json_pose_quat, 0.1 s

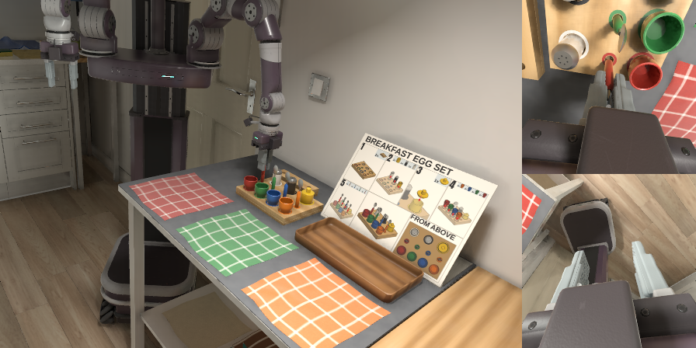R 327 -222 1116, 0 1 -100, 0 -100 -1, 55. L 339 424 901, -1 -1 -100, 61 -80 0, 11. Base. Camera 1655 275 1474, -90 10 -42, 6 99 11
{"right": {"position": [0.327, -0.222, 1.116], "rotation": [0.003, -1.000, -0.001, 0.001], "gripper": 0.055}, "left": {"position": [0.339, 0.424, 0.901], "rotation": [0.002, 0.947, 0.320, -0.003], "gripper": 0.011}, "base": [0.000, 0.000, 0.000]}

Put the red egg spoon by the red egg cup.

{"right": {"position": [0.327, -0.221, 1.116]}, "left": {"position": [0.340, 0.424, 0.896], "gripper": 0.000}}
